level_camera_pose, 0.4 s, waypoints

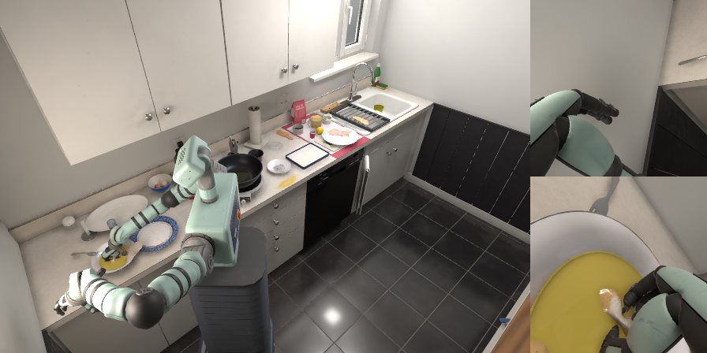R -812 1321 1011, 1 98 19, -95 6 -31, 0, tips 15 26 91, 17 38 90, 6 38 53. L -653 989 556, 0 100 0, 100 0 -3, 81, tips 13 10 103, 18 -89 104, 3 -89 105. Base. Camera 1322, -2 62 78, 100 3 0
R297830503501598519405506469000t500500500i500500500m500500500 L337747389500600500600500497081t500500500i500500500m500500500 B500500500

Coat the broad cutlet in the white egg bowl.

R289828501482598496406482471000t502513493i502490493
